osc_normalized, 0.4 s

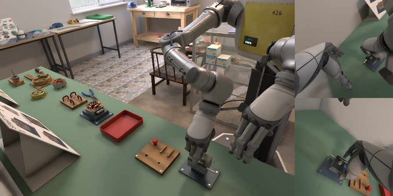R 652 173 85, 2 0 -100, 95 30 2, 35, tips 13 15 134, 16 86 135, 7 46 76, -11 45 67. L 608 292 227, 0 0 -100, -100 0 0, 104, tips 9 10 133, 25 -112 135, 6 -113 135, -11 -113 131. Camera 985 457 587, -41 -74 -53, -84 53 -8

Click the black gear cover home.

[0.003, -0.002, 0.069, -0.002, 0.013, 0.013, 0.62, 0.012, 0.076, 0.000, 0.000, -0.076, 0.000, 0.000, 0.003, 0.013, 0.000, -0.012, 0.027, 0.000, 0.000, 0.000, 0.000, 0.000, 0.000, -1.00, 0.000, 0.000, 0.000, 0.000, 0.000, 0.000, 0.000, 0.000, 0.000, 0.000, 0.000, 0.000]
